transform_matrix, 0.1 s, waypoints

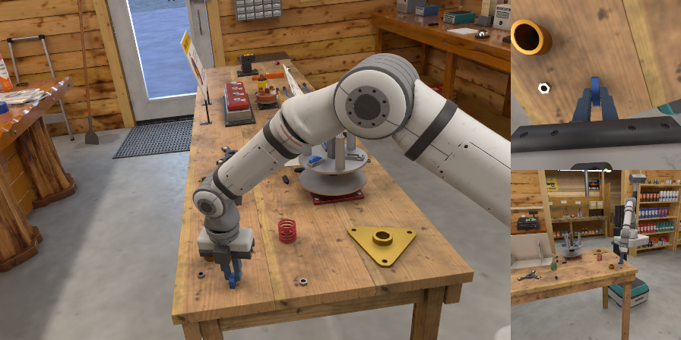R 485 -485 27, -6 -11 -99, -88 47 0, 14. Base. Camera 586 225 638, -22 -87 -45, -95 29 -9
matrix: -0.470 -0.880 -0.062 0.485 -0.874 0.474 -0.108 -0.485 0.124 0.003 -0.992 0.027; gripper: 0.014
base: 0.000 0.000 0.000

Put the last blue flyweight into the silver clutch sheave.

matrix: -0.463 -0.885 -0.060 0.485 -0.878 0.466 -0.108 -0.485 0.124 0.003 -0.992 0.028; gripper: 0.000
